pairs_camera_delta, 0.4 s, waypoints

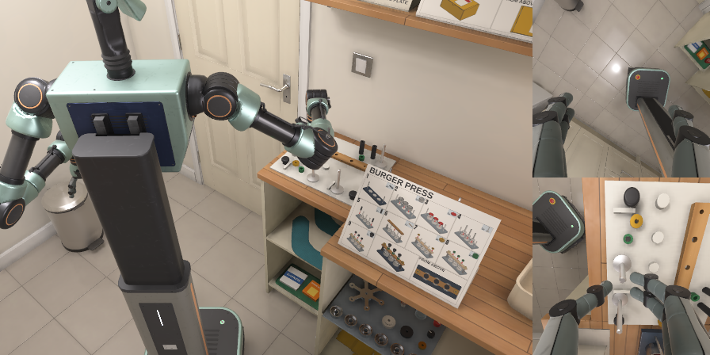R 182 -96 1699, 3 75 66, 54 -57 62, 23, tips 0 -21 146, 12 20 147, -12 20 147. L -622 53 1591, 3 75 66, 100 -1 -3, 126, tips 0 75 145, 12 -74 147, -12 -74 147. Base. Camera 1203, -3 -75 -66

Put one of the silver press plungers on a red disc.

R: position x=+5 y=+28 z=+23 rotation rx=+0.0 ry=+0.0 rz=+0.0 grip=+1 thumb thumb_x=+0 thumb_y=+0 thumb_z=-1 index index_x=+0 index_y=+0 index_z=+0 middle middle_x=+0 middle_y=+1 middle_z=-1 | L: position x=+1 y=+0 z=+0 | base forward=+0 left=+0 turn_left=+0.0
